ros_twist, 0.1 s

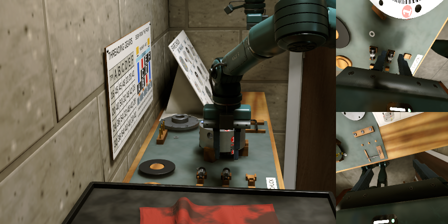R 378 -341 244, -1 0 -100, -1 -100 0, 110. L 444 144 72, 0 0 -100, -100 -2 0, 34. Base. Camera 406 1196 505, 16 -94 -30, -99 -16 -3

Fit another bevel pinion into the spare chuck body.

right_twist: {linear: {x: 0.000, y: 0.000, z: 0.000}, angular: {x: 0.00, y: 0.00, z: 0.00}}
right_gripper: {position: 0.110}
left_twist: {linear: {x: 0.000, y: 0.000, z: -0.046}, angular: {x: 0.00, y: 0.00, z: 0.00}}
left_gripper: {position: 0.027}
cmd_vel: {linear: {x: 0.000, y: 0.000}, angular: {z: 0.00}}
